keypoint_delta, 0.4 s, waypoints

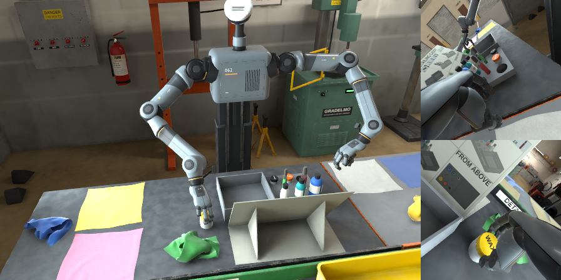R -52 903 938, -1 100 0, 29 0 -96, 45, tips 16 15 123, 26 77 124, 6 76 124, -13 41 59. L 596 840 1181, 1 100 -1, 95 0 30, 44, tips 17 -16 124, 26 -77 125, 6 -77 124, -13 -41 66. Base. Camera 1782, -2 50 87, 100 4 0

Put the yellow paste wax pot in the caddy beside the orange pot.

R501443506504501486495501515t503526495i499486497m500487496r500502497 L500500500496500499504500502t500500500i500501500m500500500r500500500 B500500500
